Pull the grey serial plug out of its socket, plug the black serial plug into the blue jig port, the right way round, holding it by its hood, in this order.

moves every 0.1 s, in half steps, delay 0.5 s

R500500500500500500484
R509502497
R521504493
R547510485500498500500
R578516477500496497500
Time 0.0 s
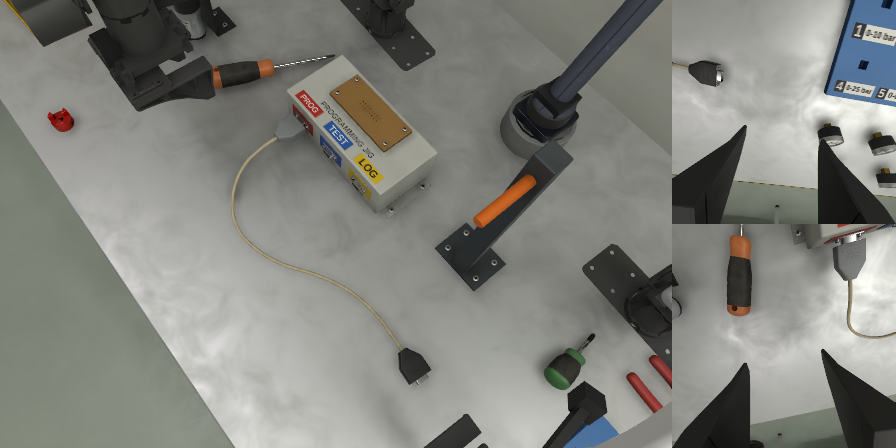C568 R454642365501600500557499418075 L538644245500600501557501418075

R606516466
R623516457497494500500
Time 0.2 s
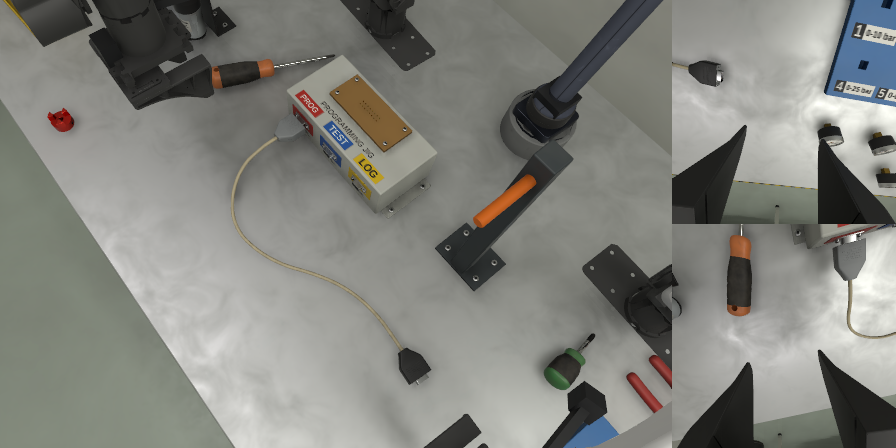C568 R454642365501600500557499418059 L538644245500600501557501418075

R628518453496496501500
R626522452496498501500
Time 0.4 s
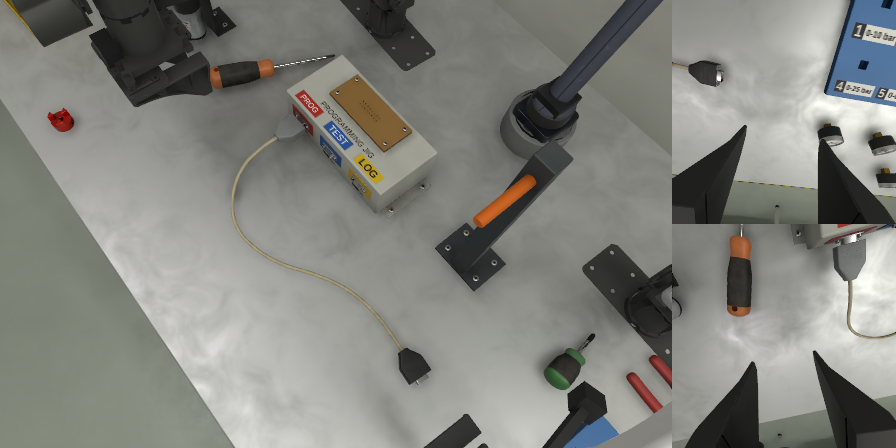C568 R454642365502600500557499418059 L538644245500600501557501418075

R614522456496500501500
R592518463496504501500
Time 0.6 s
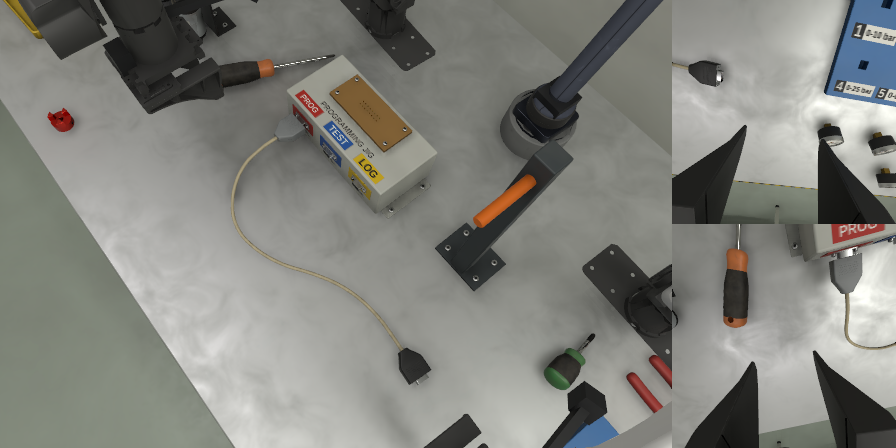C568 R459644365504600502558499419059 L538644245500600501557501418075

R565510472
R538504479
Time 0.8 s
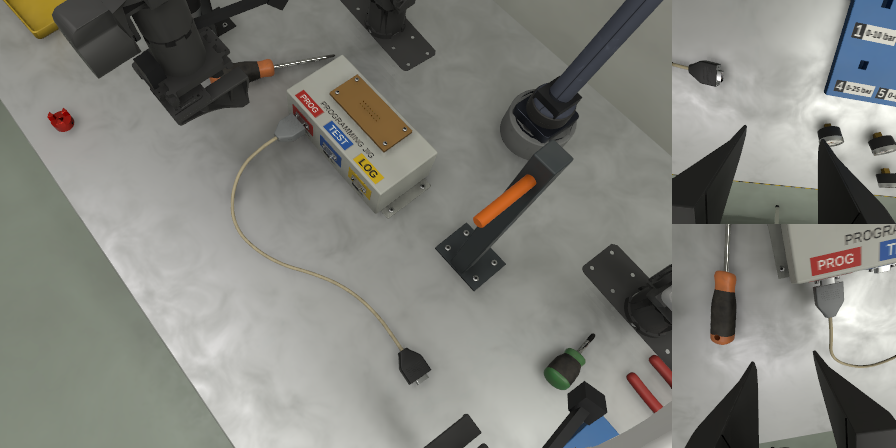C568 R468646362505600503561499421059 L538644245500600501557501418075

hold
hold
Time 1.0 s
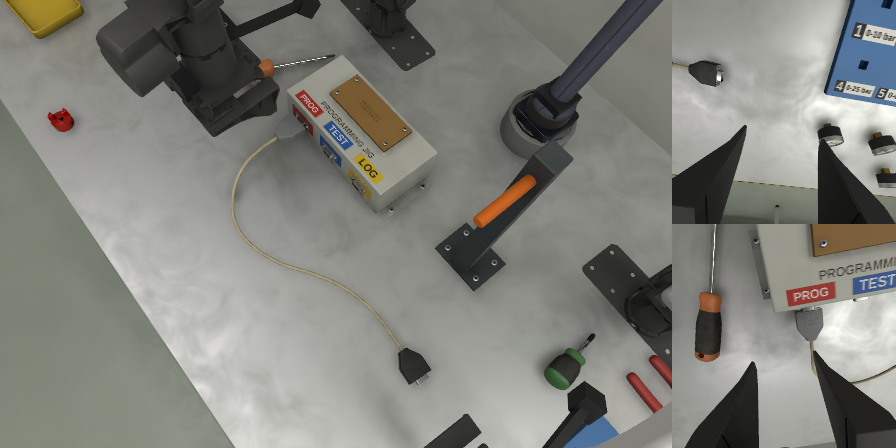C568 R478648359506600504563499423059 L538644245500600501557501418075

R506498492
R504504496496502501500
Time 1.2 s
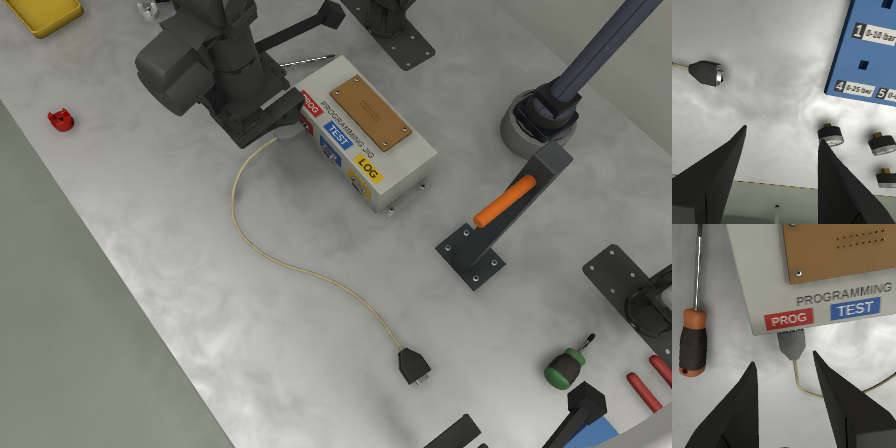C568 R483649358506600504564499423059 L538644245500600501557501418075

R503512497499502501500
R500526500503502503500
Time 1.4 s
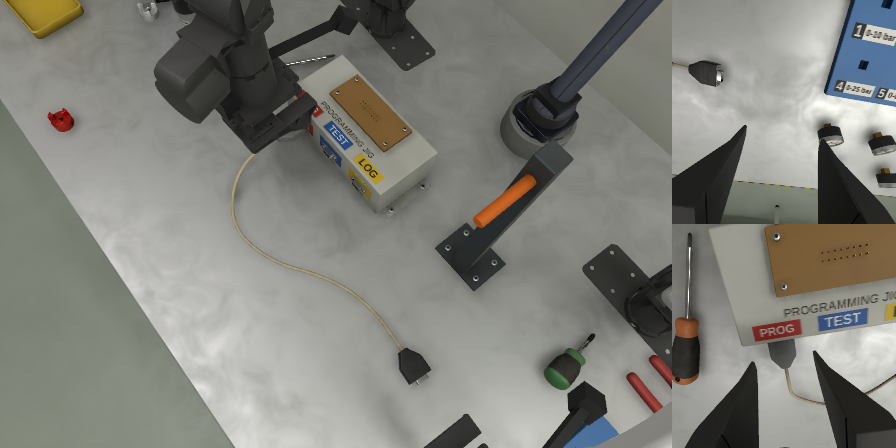C568 R486649357506600504563499422059 L538644245500600501557501418075

R497542500506504503500
R494554500508504503500
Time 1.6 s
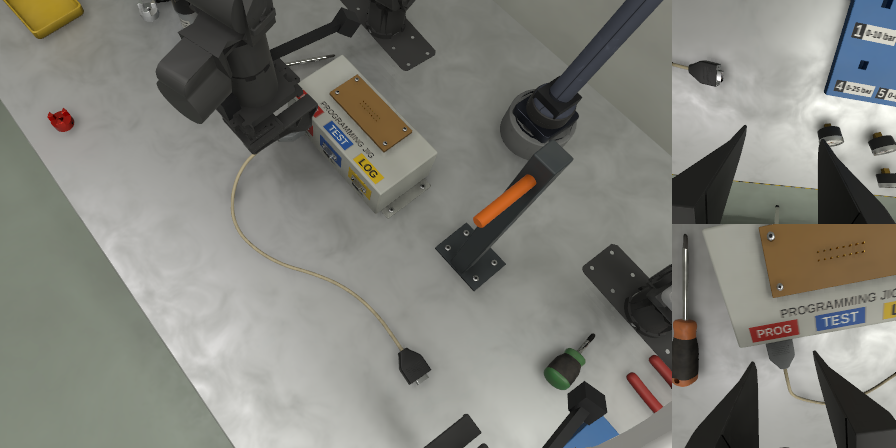C568 R486650357506600504562499421059 L538644245500600501557501418075

R493564501510506504500
R496566501
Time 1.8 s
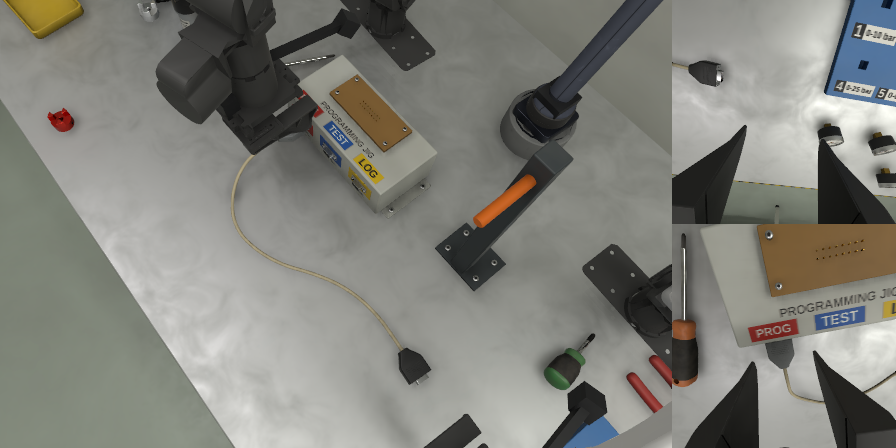C568 R486650356506600504562499421059 L538644245500600501557501418075

R499564501508504503500
R500550500
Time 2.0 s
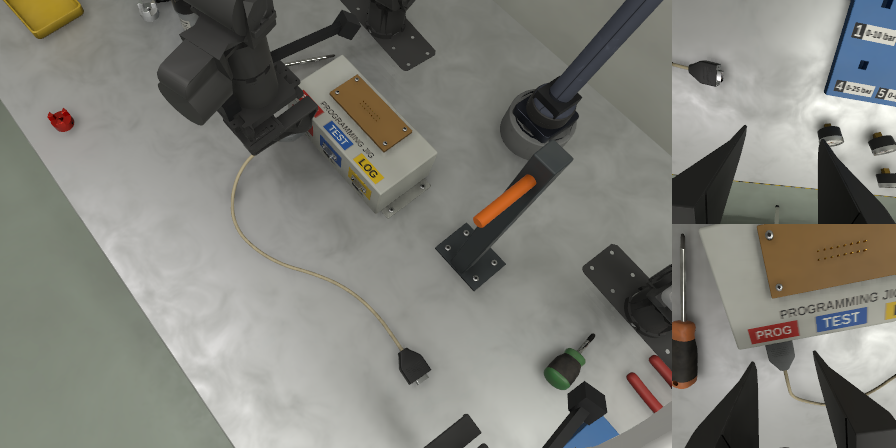C568 R486651357505600504561500421059 L538644245500600501557501418075

R500538497
R501528496
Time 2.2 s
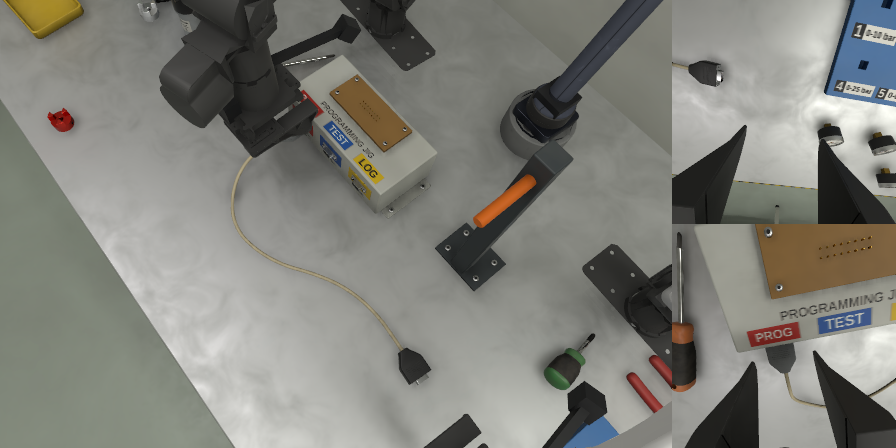C568 R486653357505600505561501421059 L538644245500600501557501418075

hold
hold
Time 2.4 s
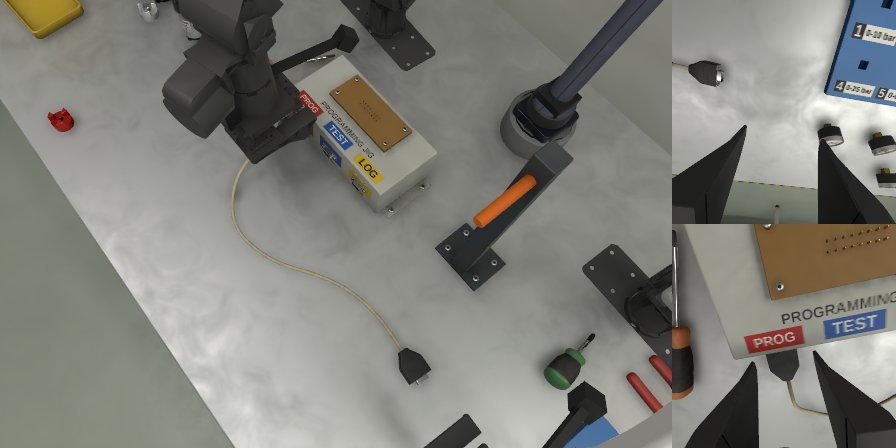C568 R486658357505600507560503420059 L538644245500600501557501418075

R503516500
R503514500503500500460
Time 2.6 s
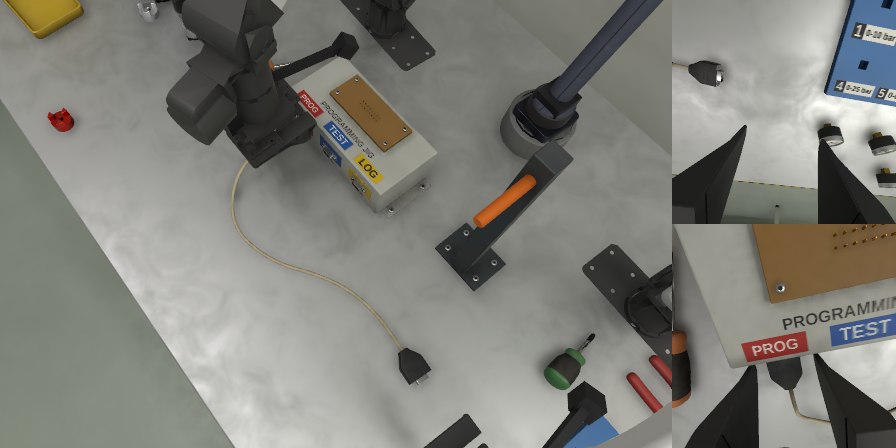C568 R486659358505600508560503420059 L538644245500600501557501418075

R503508500503500500460
R503502500501500499460
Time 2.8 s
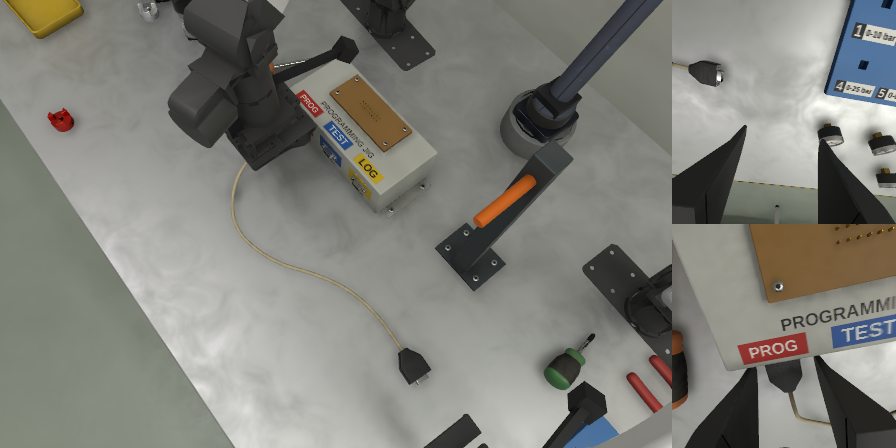C568 R485660357504600507559503420059 L538644245500600501557501418075

R503500500501500499464
hold
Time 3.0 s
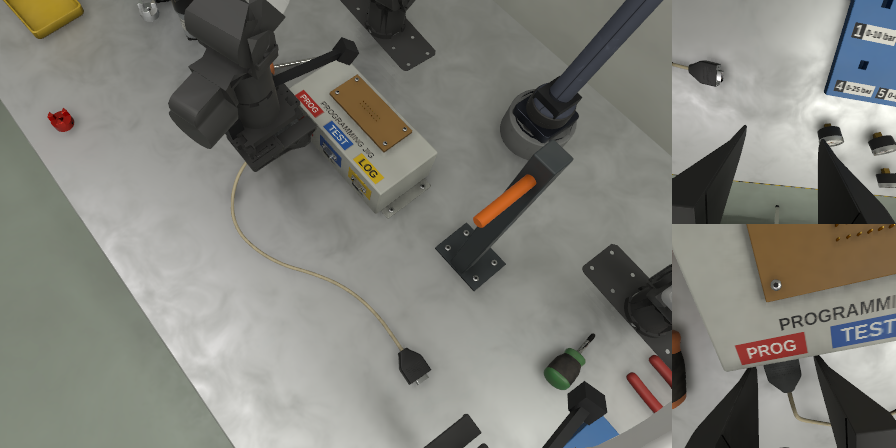C568 R485661357504600507559503420059 L538644245500600501557501418075

hold
R504502499499500499500
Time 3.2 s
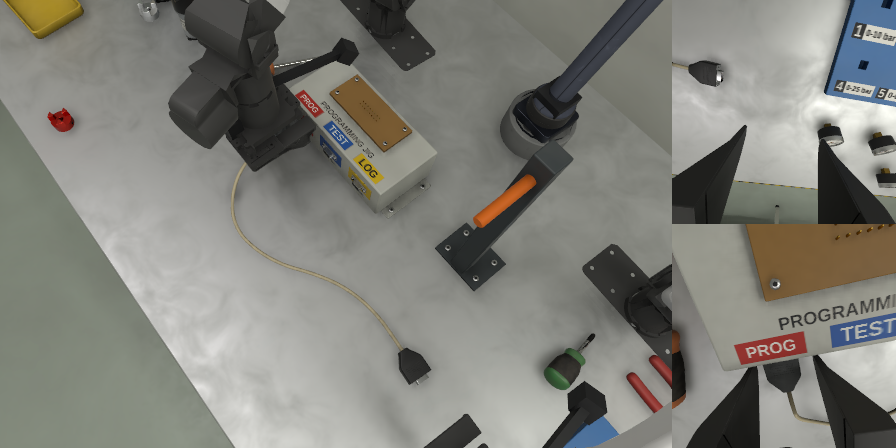C568 R485661357504600507559503420046 L538644245500600501557501418075

hold
hold
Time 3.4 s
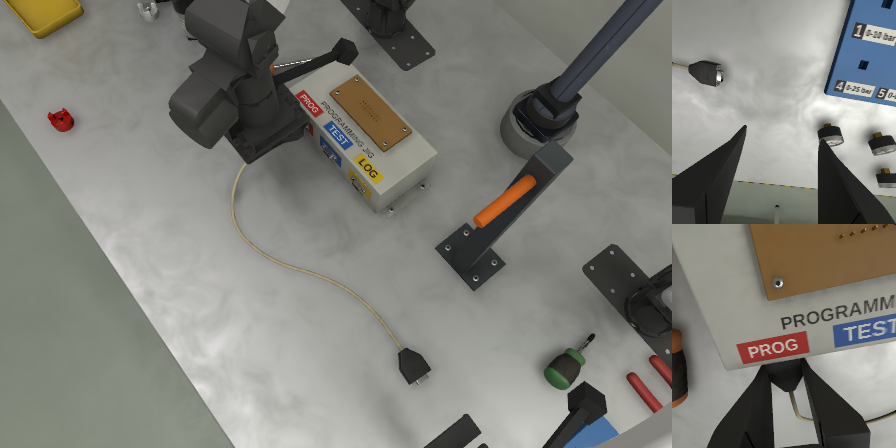C568 R484661357502600506559504419032 L538644245500600501557501418075

R485496479491500506500
R465490461484502515500
R447486446476502524500
R430484429469502531500
R415476410460502539500
R398468390453502546500
R382460374444504555500
R367450359437504562500
R353438347430506569500
R340426334424506574500
R326416323419506580500
R312404312413508585500
R295388297404508594500
R279372286399510602500
R273364280396510605500
R279358286397510601500
R363382374434508564500
R434436450
hold
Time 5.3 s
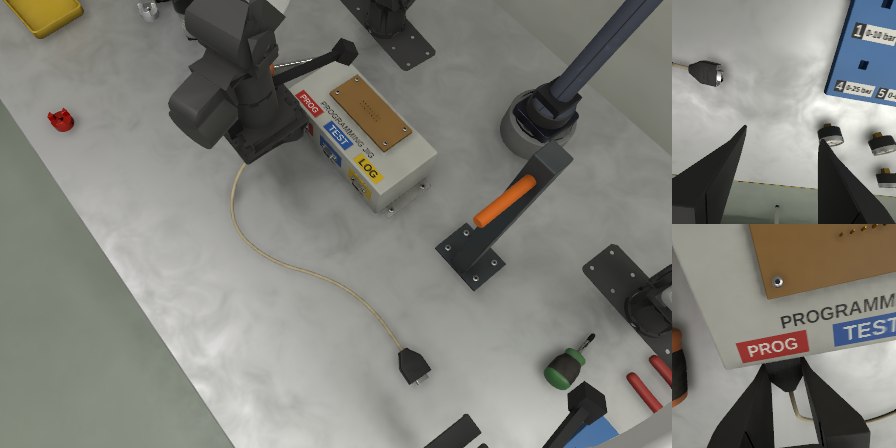C568 R482660355499600505559504419032 L538644245500600501557501418075

hold
hold
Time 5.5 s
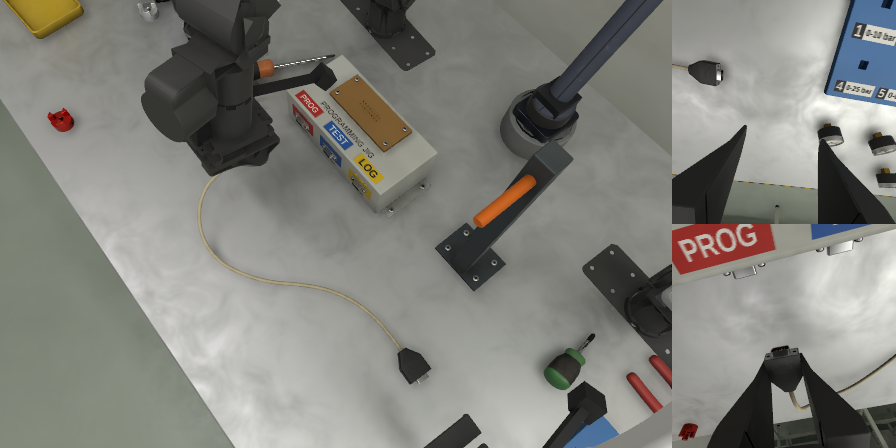C568 R462650335469591473557495418032 L538644245500600501557501418075

hold
R486490500499502504500
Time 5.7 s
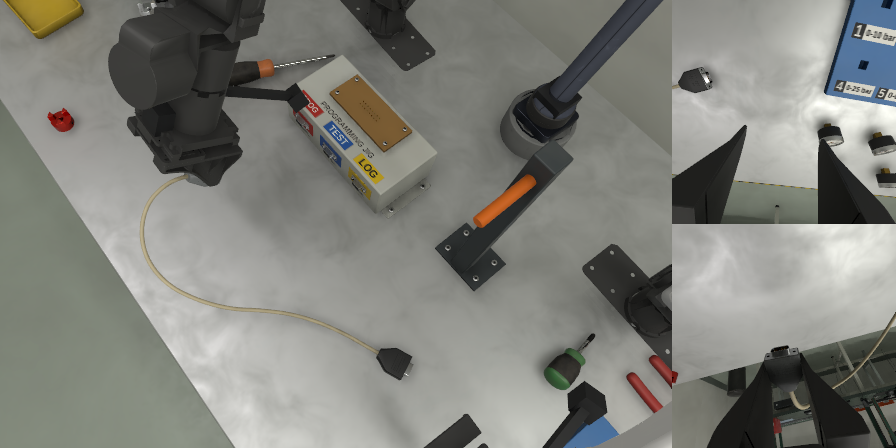C568 R457645329460585465556492418032 L538644245500600501557501418075

R490500507501498499500
R500518520511496489500
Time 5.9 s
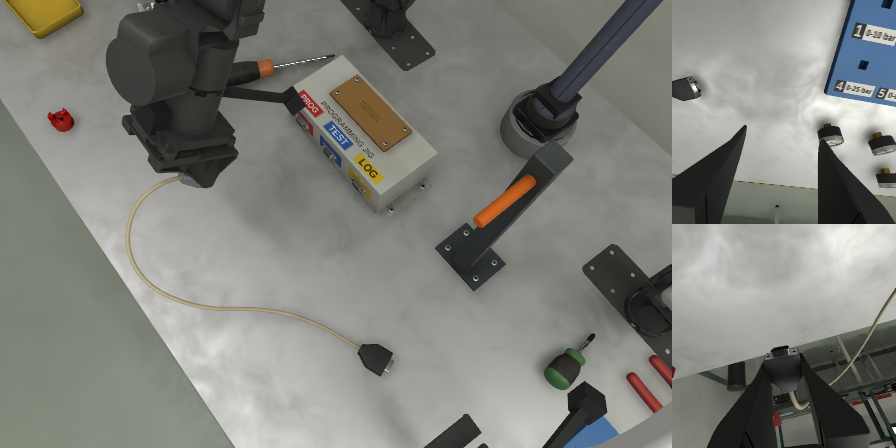C568 R456644329459584465556493418032 L538644245500600501557501418075

R510536533521492479500
R524556550533488468500
R535574561543484461500
R546582570549482455500
R553582574549480452500
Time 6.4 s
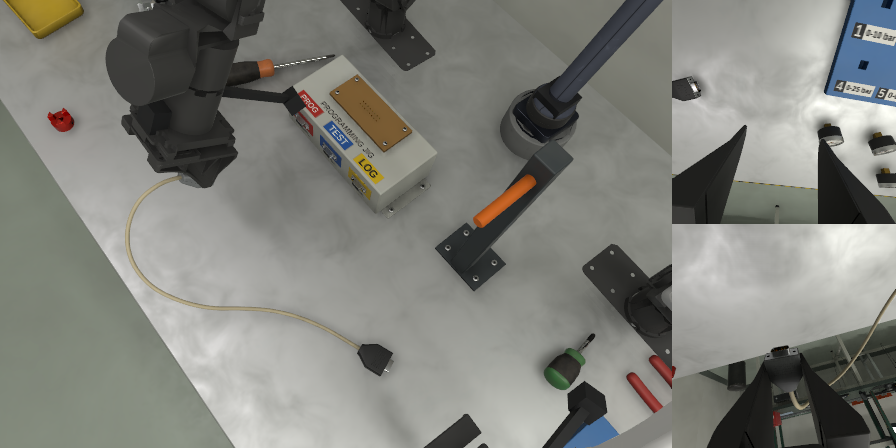C568 R456644329459584465556493418032 L538644245500600501557501418075

R552576570547482454500
R547566563543484458500
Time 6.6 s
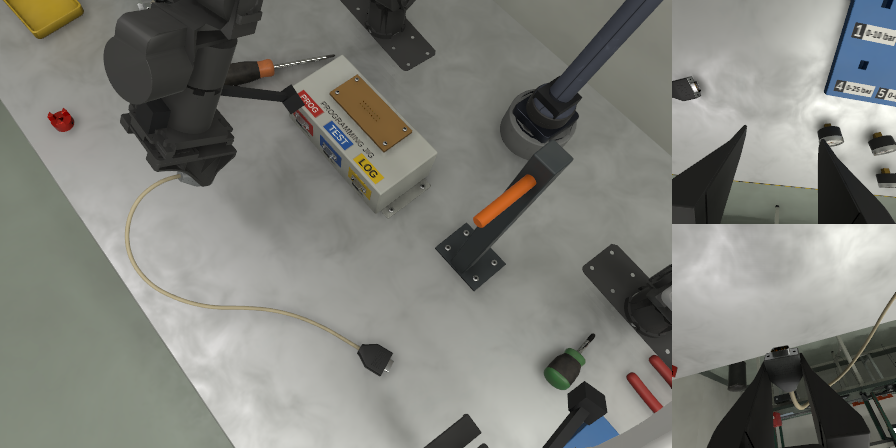C568 R456645330460585466556493418032 L538644245500600501557501418075

R540556556537486464500
R535546547531488466500
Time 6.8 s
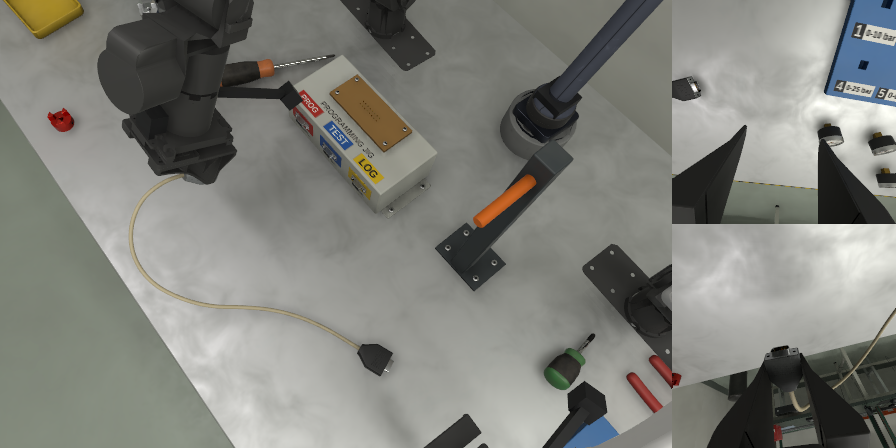C568 R458650333468591473558496419032 L538644245500600501557501418075

R529540541527490471500
R524534536523492475500
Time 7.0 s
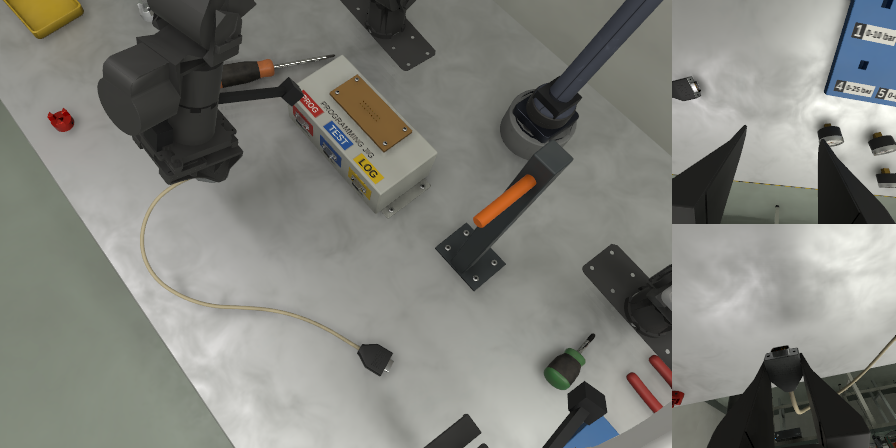C568 R461656338478596482561499421032 L538644245500600501557501418075

R517528528519492479500
R513522521514494483500
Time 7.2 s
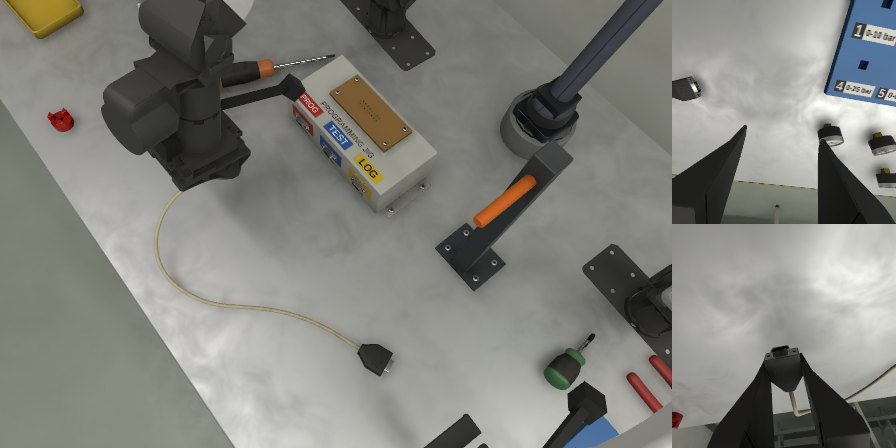C568 R463660341485598489562500422032 L538644245500600501557501418075

hold
hold
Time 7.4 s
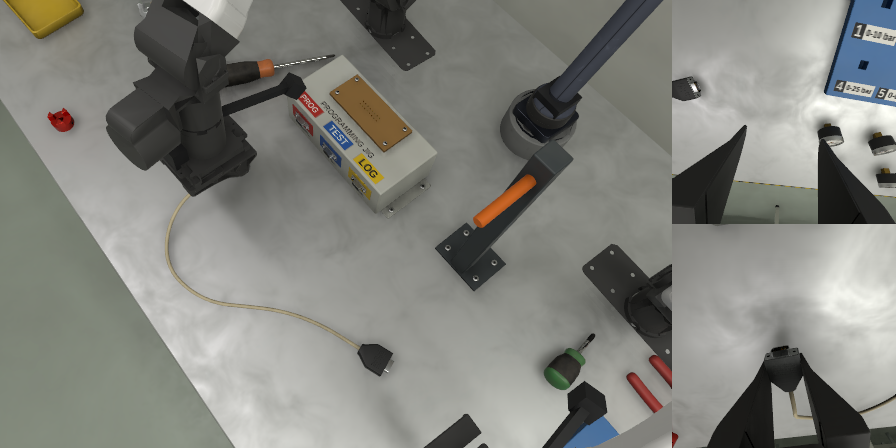C568 R466664345494600498565502424032 L538644245500600501557501418075

hold
hold
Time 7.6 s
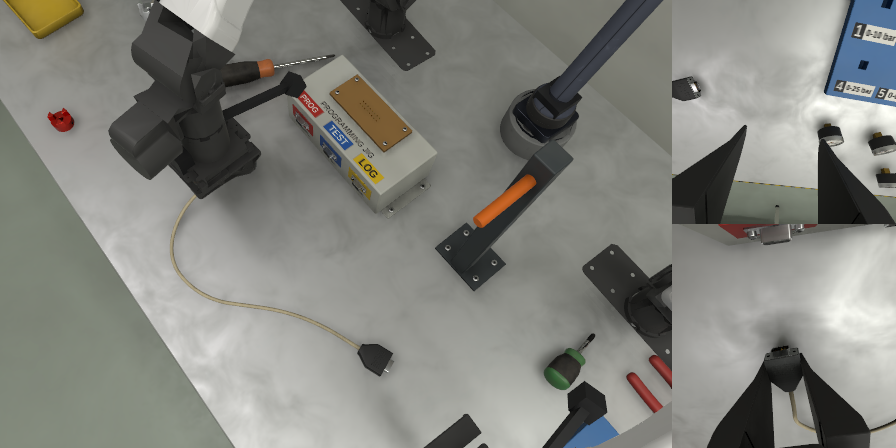C568 R468667347499600503566503425032 L538644245500600501557501418075

R500504503503500494540
R500504503503500494540
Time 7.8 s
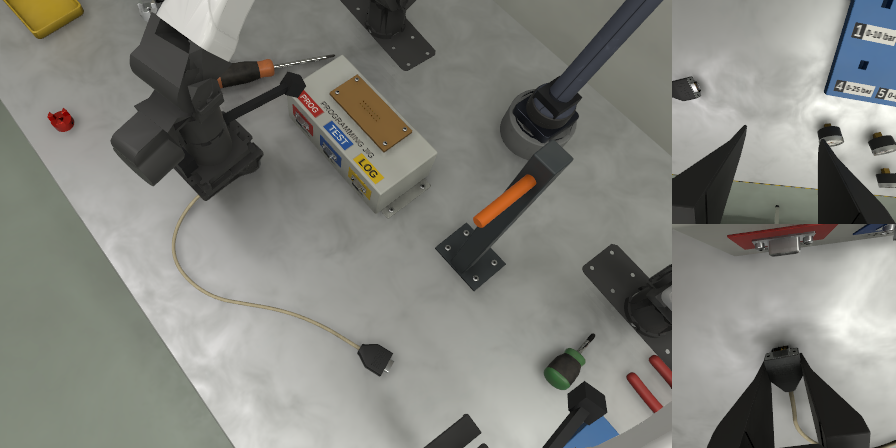C568 R469668348501600505567503426032 L538644245500600501557501418075

R500504503503500494540
R500506503501500496519
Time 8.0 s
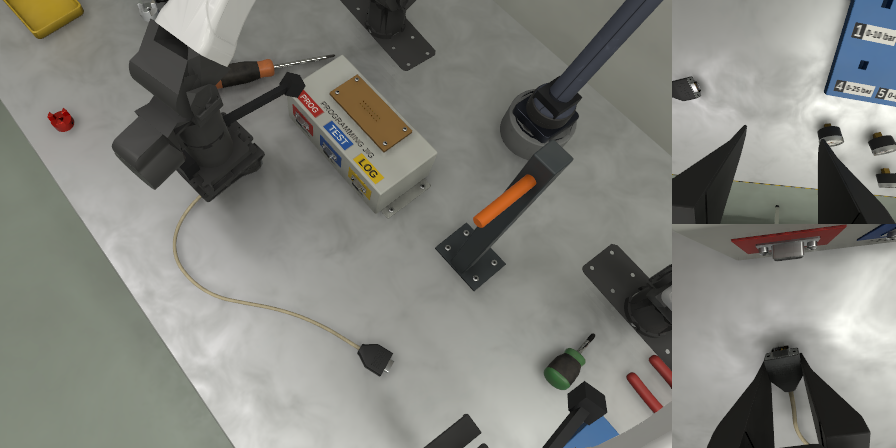C568 R469668348503600507568503426032 L538644245500600501557501418075

hold
hold
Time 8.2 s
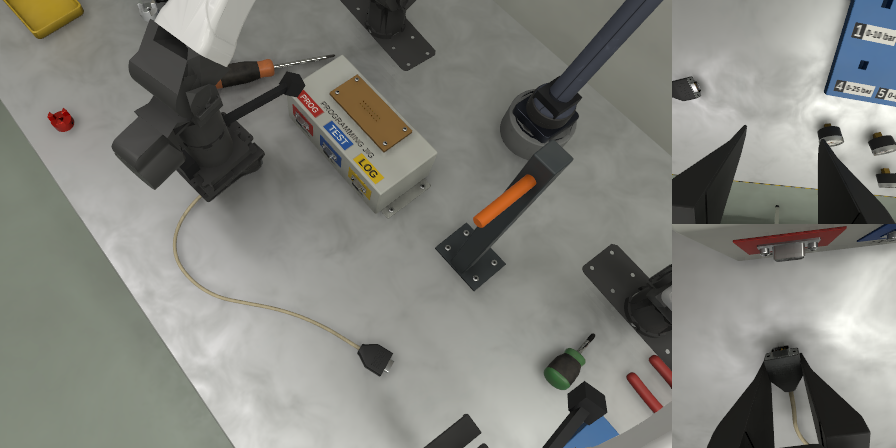C568 R469668349503600507568503426032 L538644245500600501557501418075

hold
R499504501
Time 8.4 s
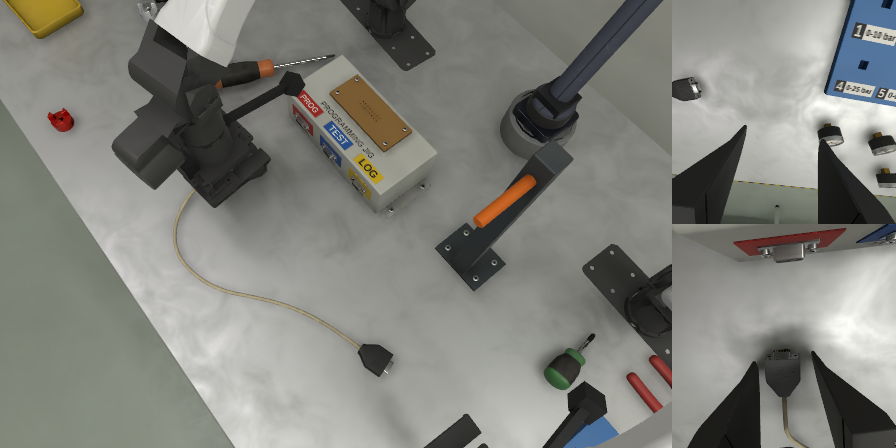C568 R469668349503600508568503426072 L538644245500600501557501418075

R499500501
R499490501
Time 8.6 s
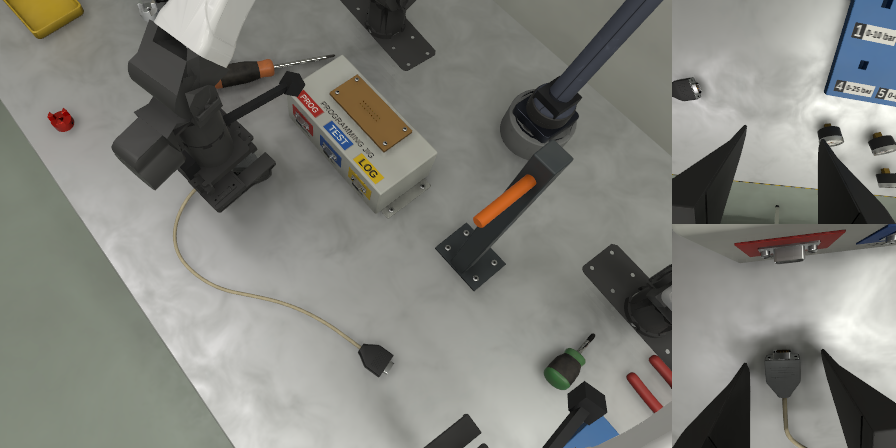C568 R469668349503600508568503426075 L538644245500600501557501418075

R499472499500500497500
R501446493500502500500
R510428479497510500500
R529420458499522499500
R559424434500540497500
R593434409500558494500
R624452387500572489500
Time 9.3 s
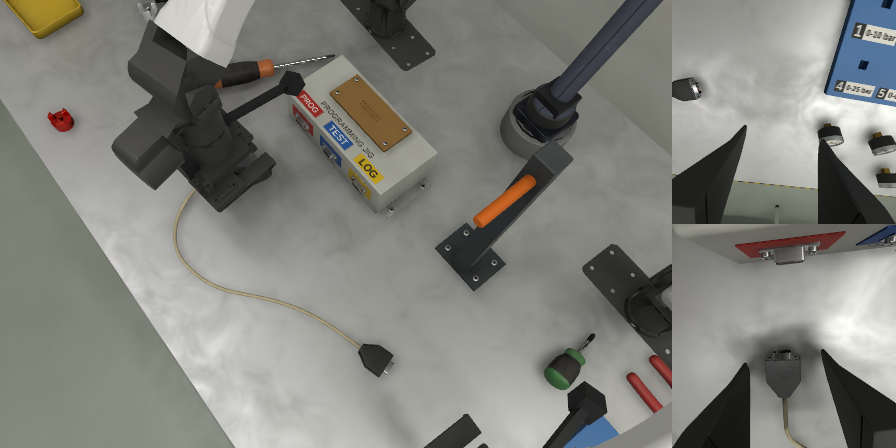C568 R469668349503600508568504427075 L538644245500600501557501418075

R645470377503584483500
R647486370503594480500
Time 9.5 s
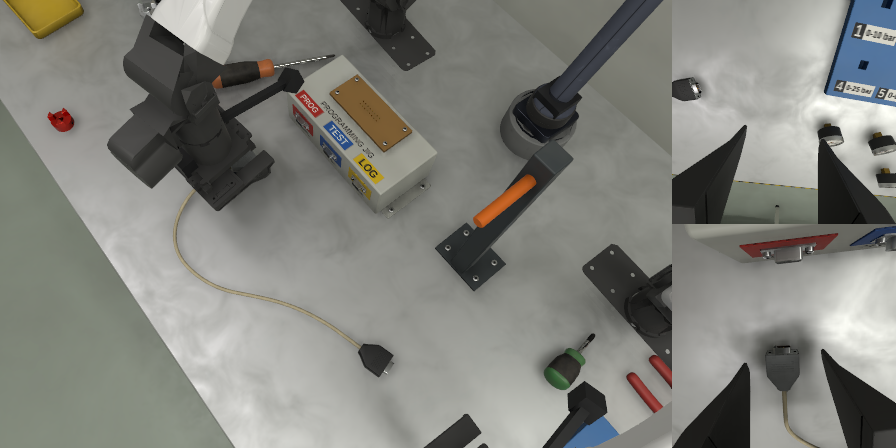C568 R469664348503600508567504426075 L538644245500600501557501418075

R640500363504600479500
R626508354503604477500
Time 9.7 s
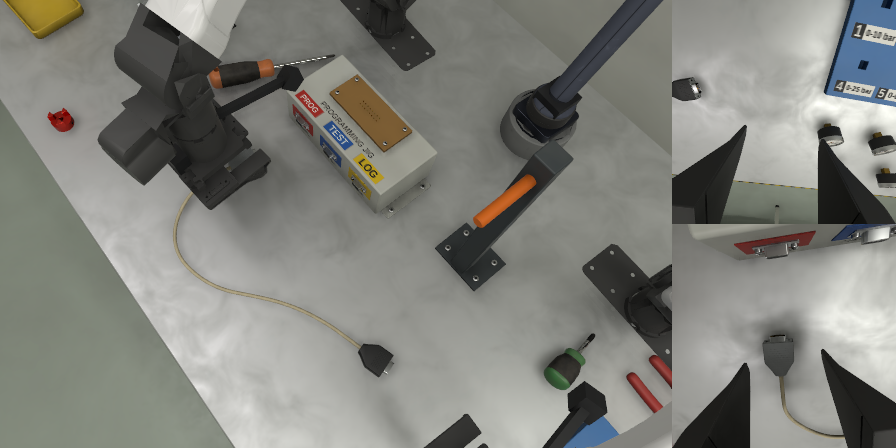C568 R470659344502600506563503422075 L538644245500600501557501418075

R610516341502604479500
R599524330500604480500
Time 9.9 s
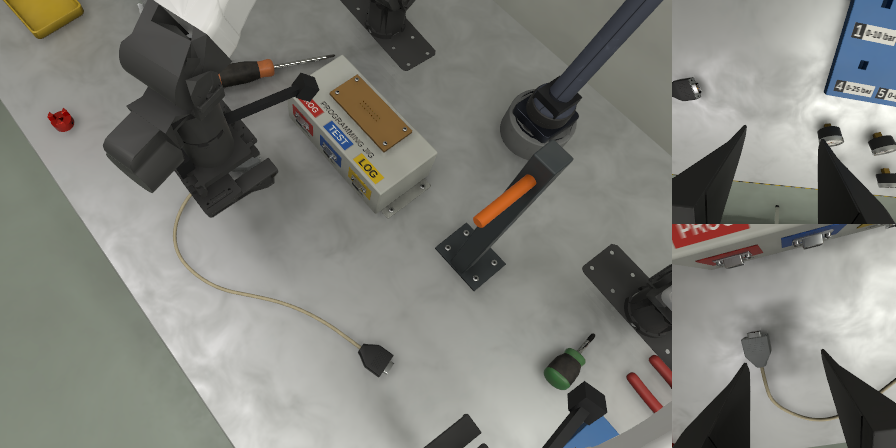C568 R477655336503600503554501416075 L538644245500600501557501418075

R592532323497604480500
R591540321497602480500
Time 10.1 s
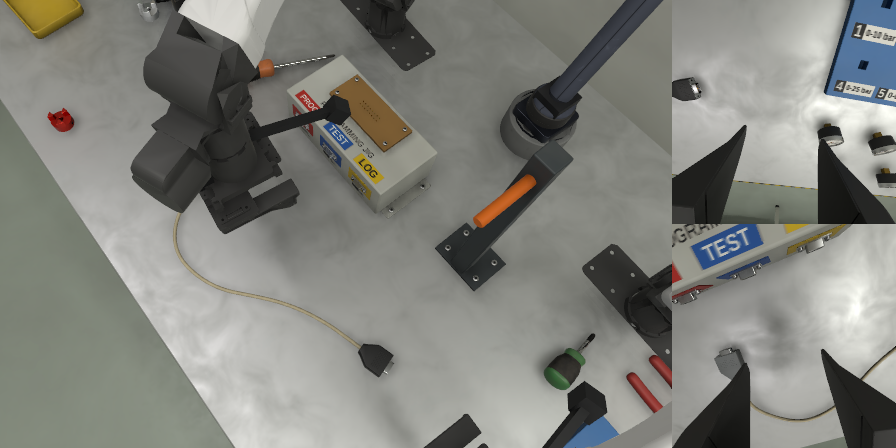C568 R484654330506600502544500410075 L538644245500600501557501418075

R588542324496600482500
R578538337496592484500
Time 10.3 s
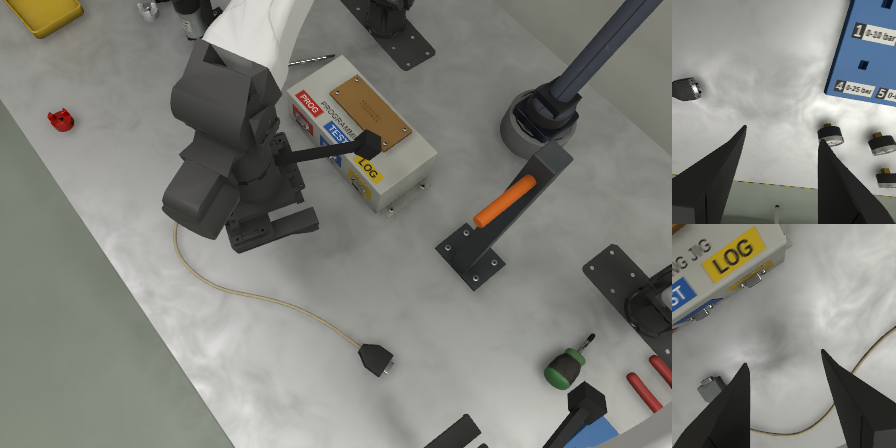C568 R494654319511599500522498402075 L538644245500600501557501418075

R562530361496578487500
R545520394496562490500
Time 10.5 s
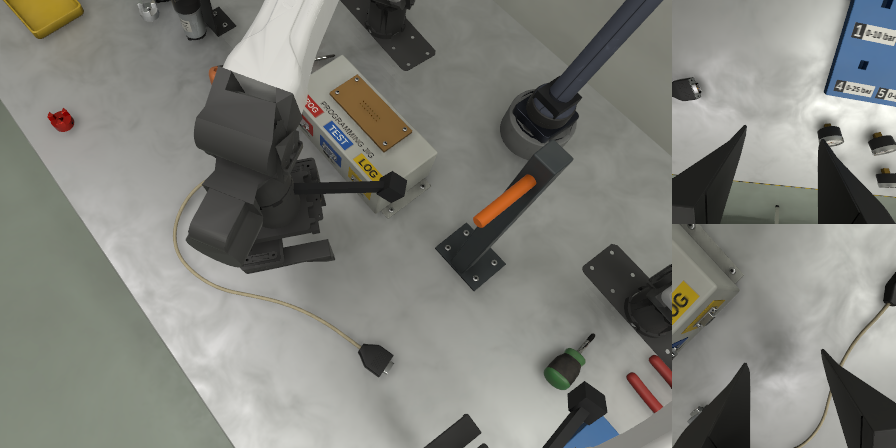C568 R499654312513599498508497400075 L538644245500600501557501418075

hold
hold
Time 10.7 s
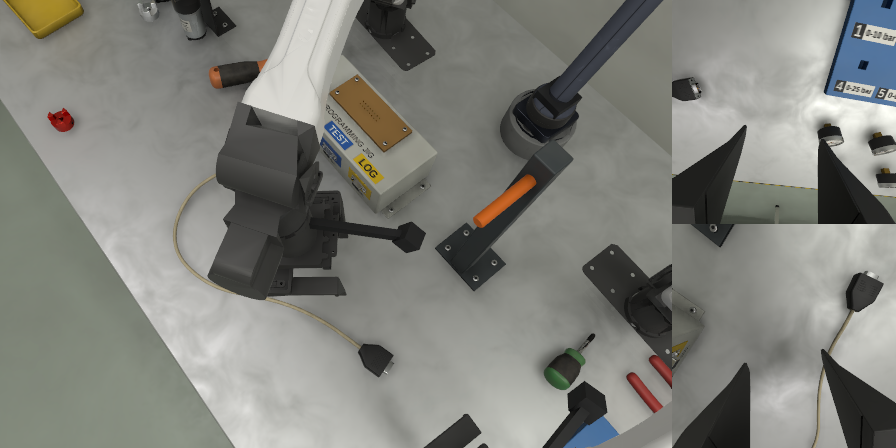C568 R506657298516599494484496401075 L538644245500600501557501418075

hold
hold
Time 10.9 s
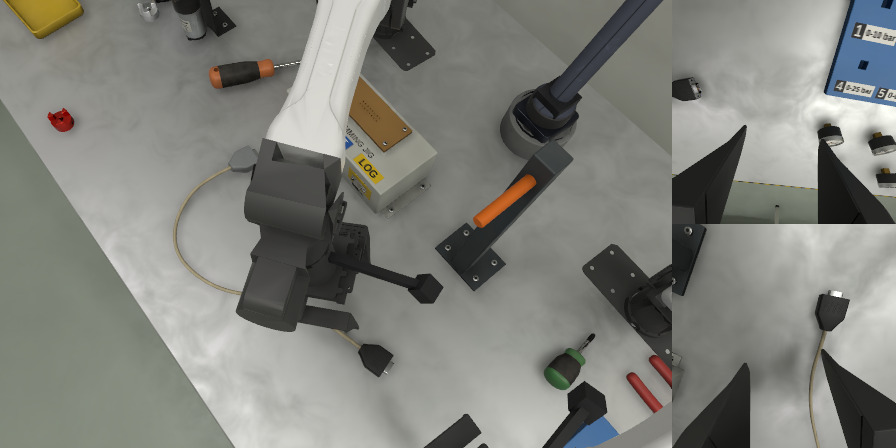C568 R511659288517598489466495406075 L538644245500600501557501418075

R506520489503506500500
R507530490506504506500
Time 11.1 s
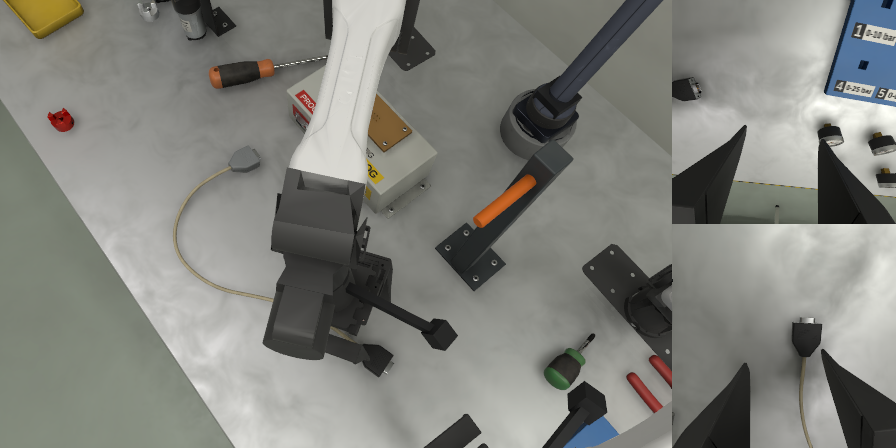C568 R515660281517598486455495411075 L538644245500600501557501418075

R511544489511502511500
R514558492515502519500
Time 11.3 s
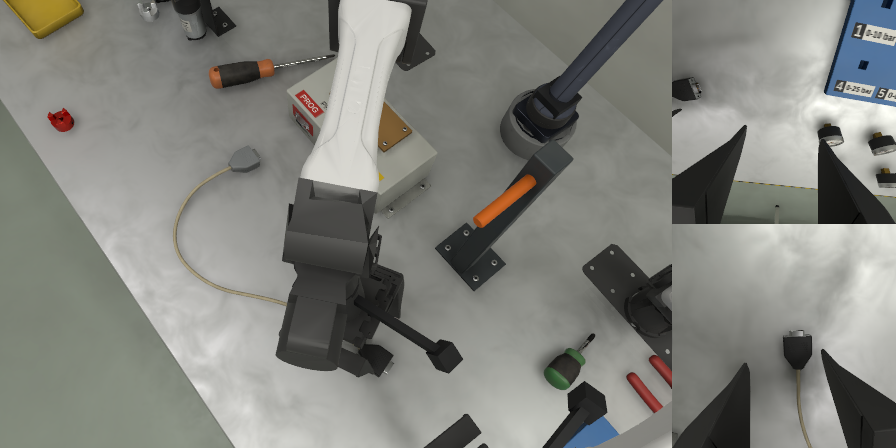C568 R515660279516597485450495414075 L538644245500600501557501418075

R517568497518502519500
R515570507520504517500
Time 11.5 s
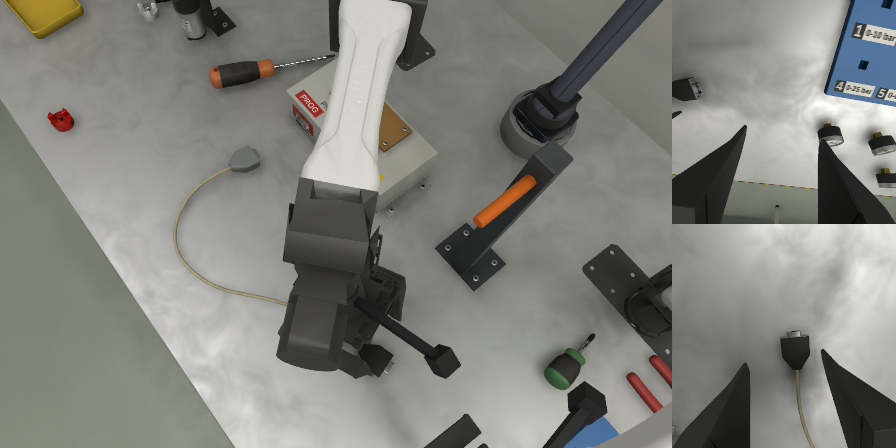C568 R515660279516597485447495415075 L538644245500600501557501418075

R510564516521506513500
R503550514
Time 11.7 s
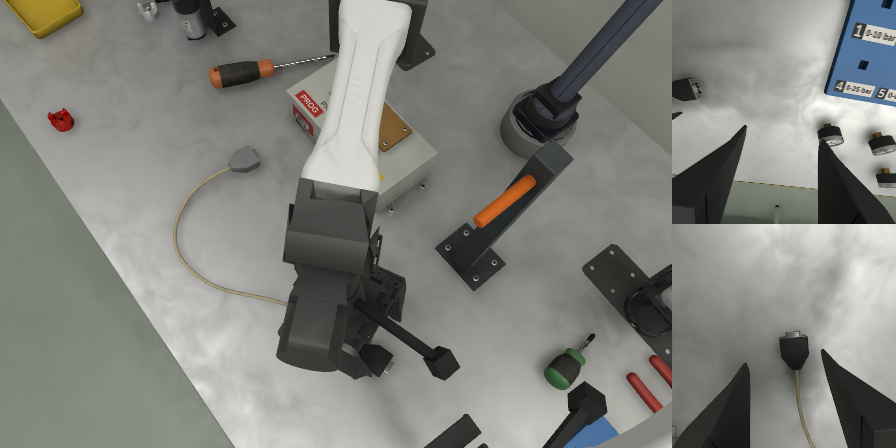C568 R515660278516597484446495416075 L538644245500600501557501418075

hold
R497524506
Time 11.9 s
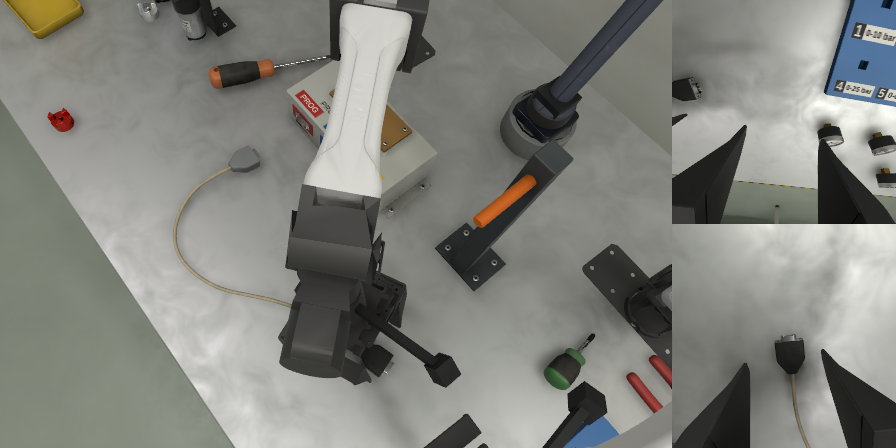C568 R516662276513598484447494416075 L538644245500600501557501418075

hold
hold
